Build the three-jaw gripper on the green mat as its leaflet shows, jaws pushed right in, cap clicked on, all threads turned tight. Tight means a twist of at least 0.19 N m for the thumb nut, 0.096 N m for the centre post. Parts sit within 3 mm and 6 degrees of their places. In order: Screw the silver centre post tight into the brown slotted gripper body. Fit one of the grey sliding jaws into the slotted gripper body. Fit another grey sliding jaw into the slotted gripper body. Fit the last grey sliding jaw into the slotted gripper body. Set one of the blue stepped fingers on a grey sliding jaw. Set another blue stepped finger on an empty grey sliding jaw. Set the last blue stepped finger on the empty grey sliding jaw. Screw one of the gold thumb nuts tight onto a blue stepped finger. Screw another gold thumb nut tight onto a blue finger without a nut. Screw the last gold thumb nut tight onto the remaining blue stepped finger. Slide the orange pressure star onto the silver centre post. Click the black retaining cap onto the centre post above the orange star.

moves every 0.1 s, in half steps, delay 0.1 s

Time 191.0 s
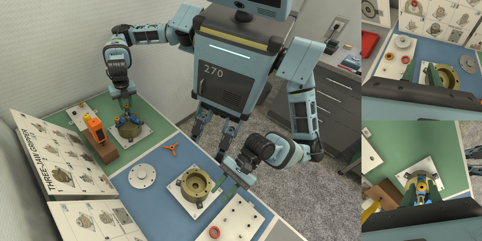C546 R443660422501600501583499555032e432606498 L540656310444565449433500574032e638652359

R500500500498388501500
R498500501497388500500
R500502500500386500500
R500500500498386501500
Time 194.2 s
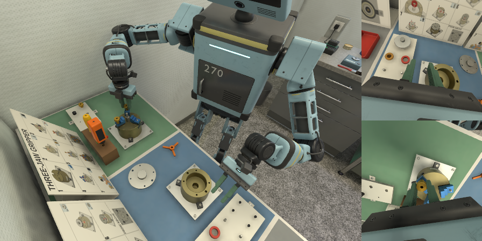C546 R443660422501600501592500462024e433606498 L540655310444564449433500574032e638651359

R503498500500614500500
R503498500500614500500
R503498500500612497500
R502498499500614497500e498498501
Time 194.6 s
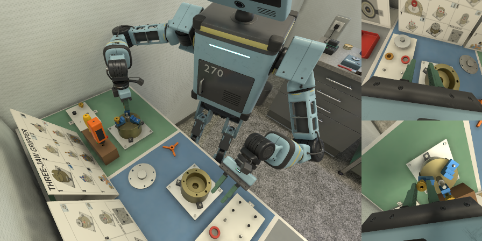C546 R443660422500600501534501406024e433607498 L540656310444565449433500574032e638651360

R502498499502614499500
R502498499500614500500
R501498502500614500500
R501498502500604500500
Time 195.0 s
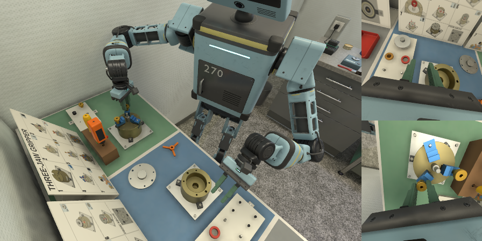C546 R443660422501600501452501412024e433607497 L540656310444565449433500574032e638652359

R501498502502566499500
hold
hold
R501498502500500500500
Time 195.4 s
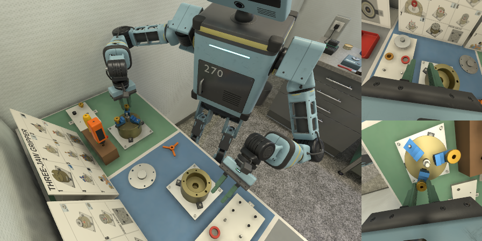C546 R443660422501600501422501438024e433608498 L540656310444565449433500574032e638651359

hold
R500498500500492500510
R500498500500454500508
R502498499499412498500
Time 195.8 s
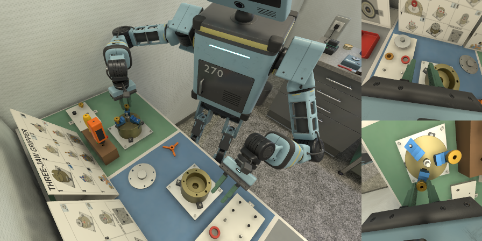C546 R443660422500600500426501433032e433608498 L540656310444565449433500574032e638651359

R500500500499390498500e498490501
R500502500500386500500
R500500500498388501500
R500500500498388501500
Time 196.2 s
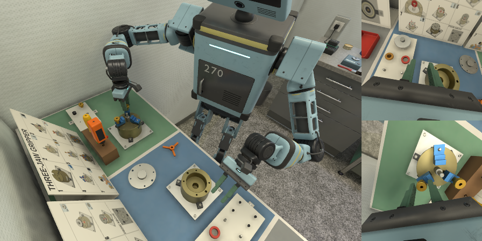C546 R443660422501600501496501400032e433607498 L540656310444565449433500574032e638651359

R500500500500388500500
R500500500500388500500
R500500500500388500500
R500500500498388501500
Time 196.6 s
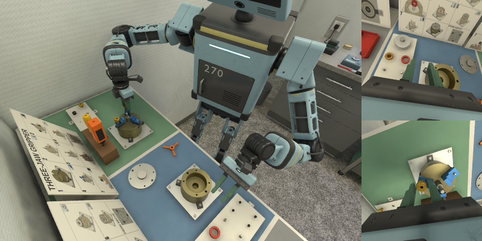C546 R443660422501600501571500429032e433607498 L540656310444565449433500574032e638651360

R500500500497386500500e498490501
R500500500500386500500
R498498501500388500500
R500500500500386500500
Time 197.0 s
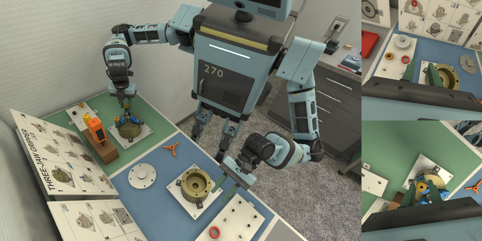C546 R443660422501600501600499506032e432606498 L540656310444565449433500574032e638652359

R500500500498388501500
R500500500498386501500
R498498501498388501500
R500500500500388500500
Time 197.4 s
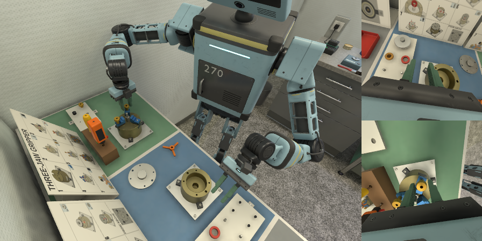C546 R443660422501600500562499579032e432606498 L540656310444565449433500574032e638652359

R500500500500388500500
R500500500500388500500e498492501
R500500500497388500500
R500500500497388500500
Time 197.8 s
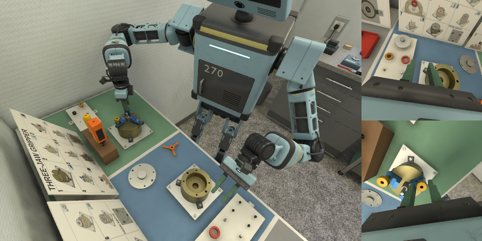C546 R443660422501600500473500596032e432604498 L540656310444565449433500574032e638651359

R500500500500388500500
R499500498498386501500
R499500498498386501500
R500500500500394500500
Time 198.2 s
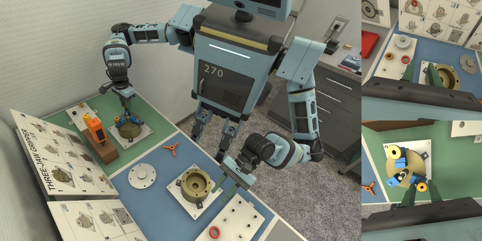C546 R443660422501600500410501544032e432604498 L540656310444565449433500574032e638651359

R500500500500434500500
R500500500
R501500502500496500500
hold
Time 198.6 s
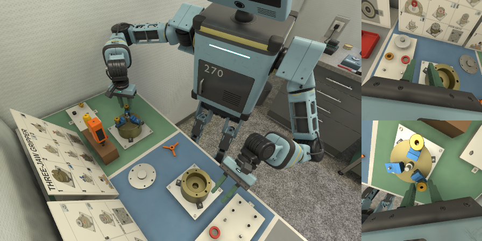C546 R443660422501600501401501516032e432604498 L540656310444565449433500574032e638651359

R500500500
R500500500500508500481
R500500500500546500500
R500500500500588500500e498496501
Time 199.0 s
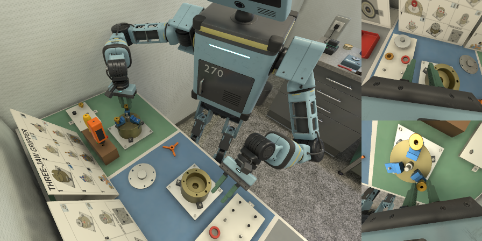C546 R443660422501600501402501522025e432604498 L540656310444565449433500574032e638651359

R500500500500608500500
R500500500502612499500
R500500500502612499500
R500500500502612499500
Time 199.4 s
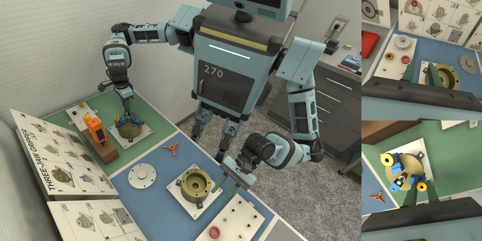C546 R443660422501600500447500585024e432604498 L540656310444565449433500574032e638652359

R502500499502610499500
R502500499502610499500
R500500500502612499500e500496497
R500500500502612499500
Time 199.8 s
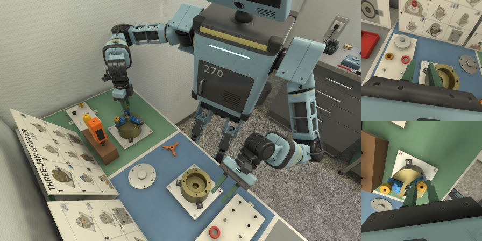C546 R443660422501600500526500597024e432605498 L540656310444565449433500574032e638652359

R500500500502612499500
R500500500502612499500
R500500500502612499500
R503500500502610499500
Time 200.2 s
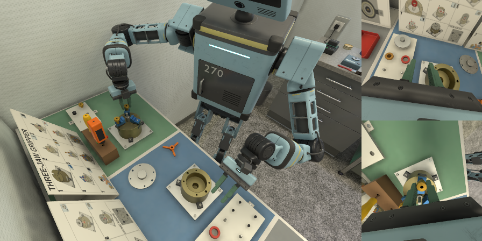C546 R443660422501600500589499546024e432605498 L540656310444565449433500574032e638651359

R503500500502612499500
R503500500502612499500
R503500500500610497500e500496500
R502500499500610497500
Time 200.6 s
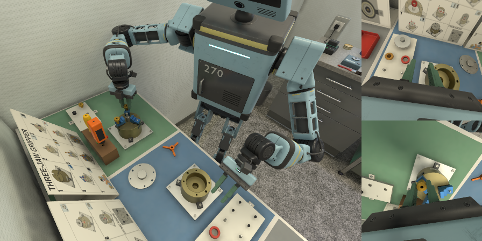C546 R443660422500600501594500465024e433607498 L540656310444565449433500574032e638651359

R502500499500612497500
R502500499502612499500
R502500499500612500500
R500500500500612500500
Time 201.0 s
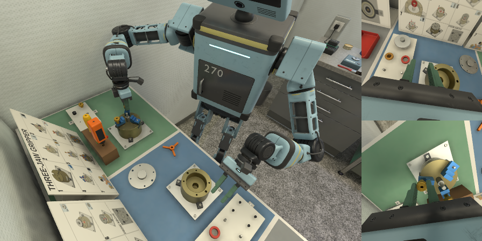C546 R443660422501600501539501408024e433607497 L540656310444565449433500574032e638651360

R500500500499612498500
R500500500499614498500e500496503
R500500500502614499500
R500500500500606500500
